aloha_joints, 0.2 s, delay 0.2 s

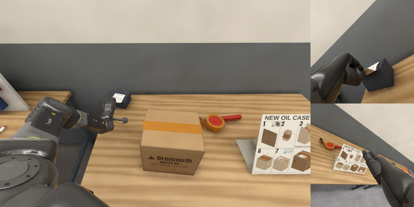R joints 60 105 -33 134 91 -66 34, 329 -360 1222, 13 1 -99, 99 7 14, 29, tips 55 104 74, 26 143 97, 4 154 102, -18 145 98, -39 120 89. L joints 54 55 -114 60 -37 -63 158, 531 591 852, 66 43 -61, -51 -33 -79, 0, tips 15 -45 121, 17 -53 125, 6 -44 66, -10 -40 58, -21 -40 53. Torso joints 387. Base. Head 29 43. Camera 62 39 1484, 64 35 -69, 48 -88 0
[0.939, 0.953, -1.993, 1.041, -0.653, -1.107, 2.764, 0.00, 0.015, -0.045, 0.121, 0.017, -0.053, 0.125, 0.006, -0.044, 0.066, -0.010, -0.040, 0.058, -0.021, -0.040, 0.053, 1.044, 1.828, -0.573, 2.341, 1.589, -1.152, 0.602, 0.31, 0.055, 0.104, 0.074, 0.026, 0.143, 0.097, 0.004, 0.154, 0.102, -0.018, 0.145, 0.098, -0.039, 0.120, 0.089, 0.387, 0.000, 0.000, 0.000, 0.498, 0.759]

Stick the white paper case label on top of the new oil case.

[1.046, 1.137, -1.956, 1.347, -0.641, -1.129, 2.582, 0.00, 0.021, -0.076, 0.102, 0.026, -0.014, 0.097, 0.006, -0.045, 0.062, -0.011, -0.042, 0.056, -0.021, -0.041, 0.051, 1.044, 1.829, -0.574, 2.342, 1.589, -1.151, 0.601, 0.31, 0.055, 0.104, 0.074, 0.027, 0.143, 0.098, 0.004, 0.153, 0.103, -0.018, 0.145, 0.097, -0.040, 0.122, 0.086, 0.387, 0.000, 0.000, 0.000, 0.496, 0.759]
